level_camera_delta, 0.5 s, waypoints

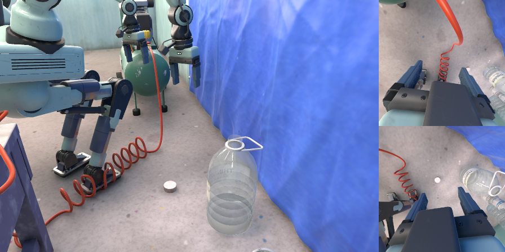R -14 361 992, 7 100 -2, 83 -7 -55, 78. L -236 371 1311, 9 100 -3, 80 -9 -59, 94. Camera 794, 0 48 88, 100 1 0

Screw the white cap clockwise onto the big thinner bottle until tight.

R456681461501491504500 L501504501
